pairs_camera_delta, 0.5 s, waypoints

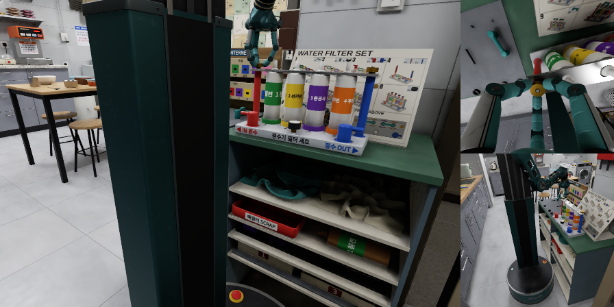R 92 -294 808, -3 94 35, 23 34 -91, 24, tips 0 -20 151, 17 10 152, -19 11 153. Base. Camera 983, 2 -94 -35

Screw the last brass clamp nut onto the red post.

position x=+0 y=+1 z=-1 rotation rx=+1.4 ry=-59.4 rz=-22.0 grip=+6 thumb thumb_x=+0 thumb_y=-4 thumb_z=+0 index index_x=+1 index_y=+1 index_z=-1 middle middle_x=-3 middle_y=+1 middle_z=+0 | base forward=+0 left=+0 turn_left=+0.0
